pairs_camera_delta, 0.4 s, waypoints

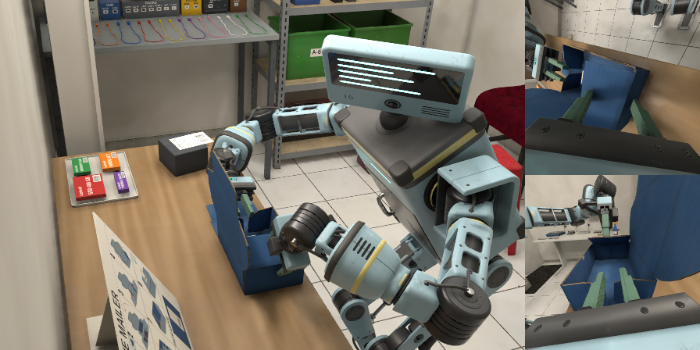R -48 93 1501, 32 59 -74, -92 0 -40, 26. L 35 177 1335, -24 37 90, 25 91 -32, 68. Base. Camera 917, 3 -86 -51

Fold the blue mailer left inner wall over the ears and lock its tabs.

R: position x=-1 y=+7 z=+4 rotation rx=+1.4 ry=+0.0 rz=+0.3 grip=+2 | L: position x=-6 y=+5 z=+6 rotation rx=-5.6 ry=+1.4 rz=-1.8 grip=-1 | base forward=+0 left=+0 turn_left=+0.0
